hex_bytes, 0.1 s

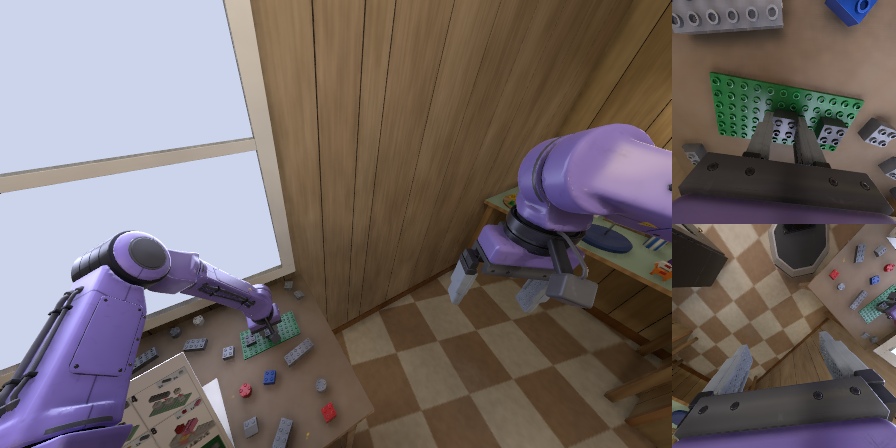R 242 305 207, 0 100 0, -99 0 13, 94. L -232 768 386, -5 99 10, -89 0 -45, 30. Base. Camera 794, 0 61 79, 100 0 0

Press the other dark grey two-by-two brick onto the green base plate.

8008008008008008000007FA80B7FB8007F67D6CB4800800800
